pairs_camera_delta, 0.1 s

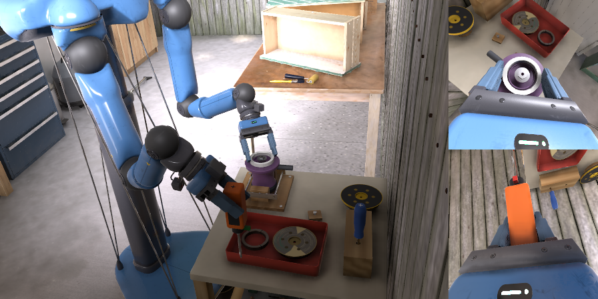R 35 123 1005, 77 62 14, 28 -53 80, 46. L 121 18 1441, 24 93 -29, -97 21 -13, 78. Base. Camera 1720, -11 -85 -51

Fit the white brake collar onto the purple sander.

R: position x=+0 y=-1 z=+0 grip=-10 | L: position x=+0 y=+3 z=+2 rotation rx=+0.4 ry=+0.0 rz=+0.0 grip=+16 | base forward=+0 left=+0 turn_left=+0.0
